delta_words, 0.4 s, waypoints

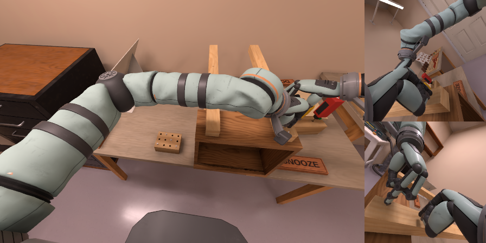R 296 305 303, -30 94 14, -74 -33 58, 0, tips 18 37 67, 14 40 105, 5 37 62. L 278 305 231, 36 93 3, -87 34 -36, 0, tips 17 -37 68, 15 -39 104, 5 -36 62. Base. Head 8 44. Camera 1369, -1 78 63, 100 2 0

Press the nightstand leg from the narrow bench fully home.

R away 1t500500500i500500500m500500500 L away 3t500500500i500499501m501500500 B500500500 E500500
